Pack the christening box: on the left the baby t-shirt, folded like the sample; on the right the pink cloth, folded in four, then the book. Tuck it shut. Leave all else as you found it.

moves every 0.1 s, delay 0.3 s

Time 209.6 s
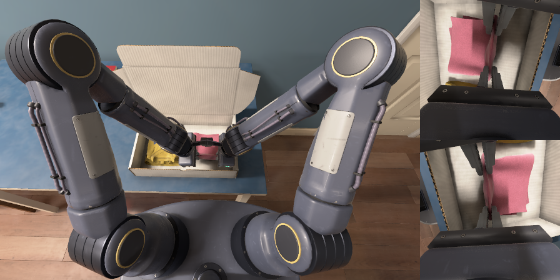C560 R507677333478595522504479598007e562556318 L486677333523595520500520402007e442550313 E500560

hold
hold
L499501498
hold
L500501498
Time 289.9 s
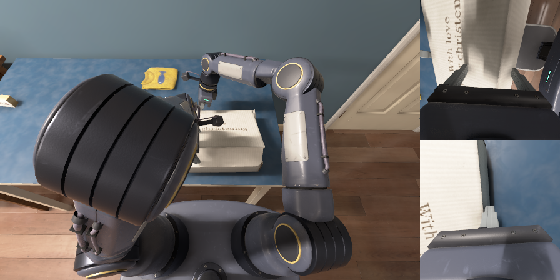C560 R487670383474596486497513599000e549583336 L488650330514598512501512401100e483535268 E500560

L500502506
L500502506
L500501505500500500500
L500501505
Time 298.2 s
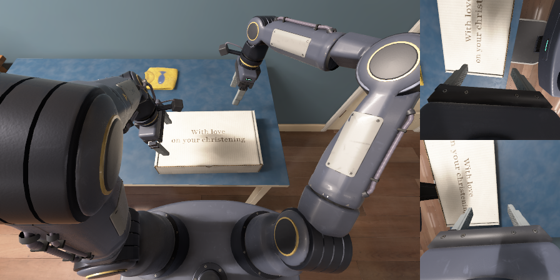C560 R523634374476597494499506600080e576556313 L463636331519598508501508400100e470531266 E500560

R538492478501500499500 L468492505498501499500e498504521
R538493478501500499500 L467493505498500500500
R536494479502500499500 L469494504498500500500e491503519
R533495480 L471495504498500499500e496505522
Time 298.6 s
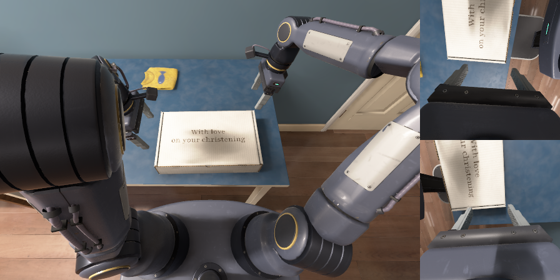C560 R540630365477597496499503600080e585548299 L449631333520598504501504400100e469531273 E500560

R530496482501500499500 L474496503e496505520
R526498485 L477497503499500500500
R514499490 L487498501
R505499496
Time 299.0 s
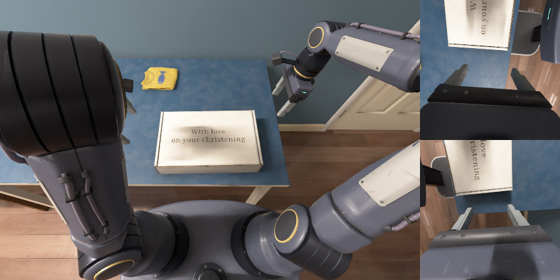C560 R556627356478598499499501600080e589543286 L436628336521598500500500400100e466533282 E500560

hold
hold
hold
hold
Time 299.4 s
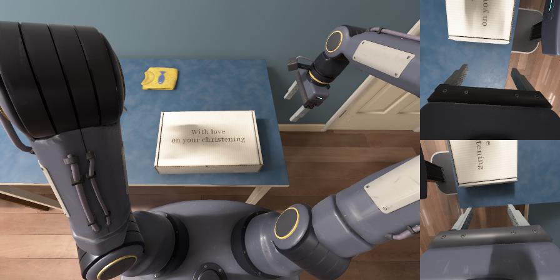C560 R563627352479598500499500600080e590541280 L429628337521598499500499400100e464534286 E500560

hold
hold
hold
hold
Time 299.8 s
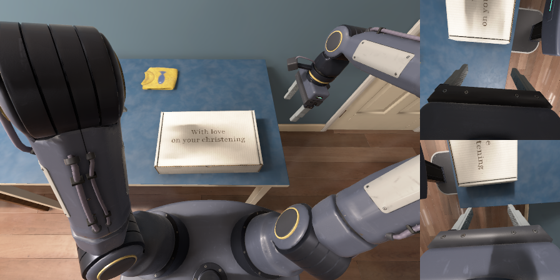C560 R563627352479598499499500600080e589541280 L430628337521598499500499400100e464534286 E500560

hold
hold
hold
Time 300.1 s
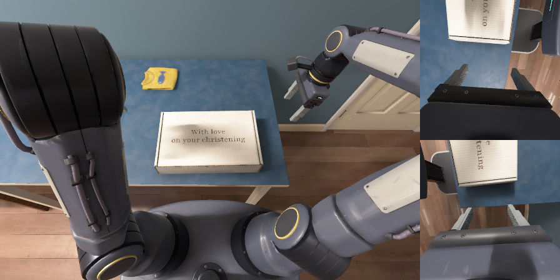C560 R563627352479598499499500600080e589541280 L430628337521598499500499400100e464534286 E500560

hold
hold
hold
hold
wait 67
done
